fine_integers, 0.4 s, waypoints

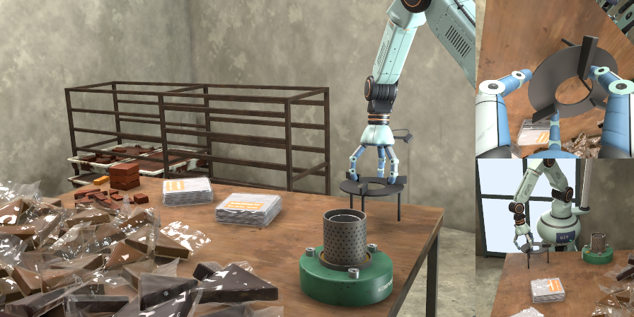R 250 -346 123, 5 19 -98, 31 93 20, 96, tips 0 -49 148, 52 30 146, -52 30 147. Base. Camera 337 1248 575, 19 -95 -24, -98 -18 -5
25001,-34614,12297,4892,30640,3117,9624,0,-4856,14752,5199,3022,14644,-5170,2977,14663,0,0,0

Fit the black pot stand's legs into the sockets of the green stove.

25014,-34632,12309,4845,30698,3048,7893,0,-2519,14420,4037,2088,14635,-4236,2260,14649,48,30,3
